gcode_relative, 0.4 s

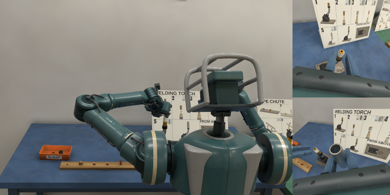R 546 -82 295, 71 44 -54, 53 -85 1, 25. L 537 103 229, 68 -40 -61, -51 -86 0, 25. Base. Camera -1068 371 766, 96 -11 -27, -10 -99 5

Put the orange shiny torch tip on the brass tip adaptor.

T1 G91 G1 X0.0 Y0.0 Z0.0 A0.0 B0.0 C0.0 S0.0
T2 G91 G1 X-29.4 Y45.9 Z-14.0 A2.5 B9.9 C7.2 S23.7
